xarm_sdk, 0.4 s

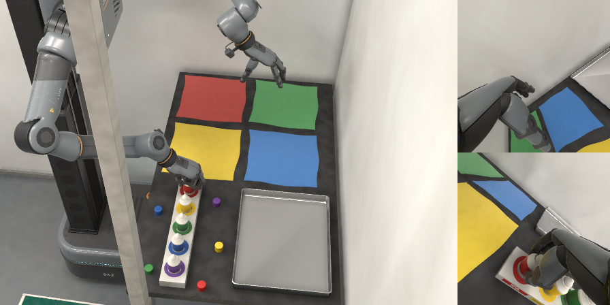R 392 -289 67, 1 0 -100, 100 0 1, 30, tips 17 22 124, 26 69 124, 6 68 124, -13 42 56. L 602 -75 344, 0 0 -100, -100 0 0, 96, tips 17 13 122, 29 -106 123, 6 -107 125, -18 -107 121. Base. Camera 587 -1446 1492, -4 68 -74, 100 9 2
right.set_servo_cartesian([391.6, -289.1, 66.8, 179.4, 0.0, 90.0])
right.set_gripper_position(268)
right.move_thumb(16.6, 21.7, 123.5)
right.move_index(25.5, 68.8, 124.5)
right.move_middle(5.6, 68.1, 124.3)
right.move_ring(-13.5, 42.0, 56.3)
left.set_servo_cartesian([602.0, -75.4, 344.5, 180.0, 0.0, -90.0])
left.set_gripper_position(850)
left.move_thumb(16.8, 12.6, 122.0)
left.move_index(29.1, -106.0, 123.5)
left.move_middle(5.6, -106.9, 124.6)
left.move_ring(-18.0, -107.0, 121.0)
base.move(0.0, 0.0, 0.0)

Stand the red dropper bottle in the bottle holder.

right.set_servo_cartesian([391.7, -289.5, 60.4, 179.4, -0.1, 89.9])
right.set_gripper_position(139)
right.move_thumb(17.7, 35.5, 120.6)
right.move_index(24.6, 61.6, 122.7)
right.move_middle(5.6, 61.7, 121.7)
right.move_ring(-13.4, 42.0, 56.2)
left.set_servo_cartesian([601.9, -75.4, 344.5, 180.0, 0.0, -90.0])
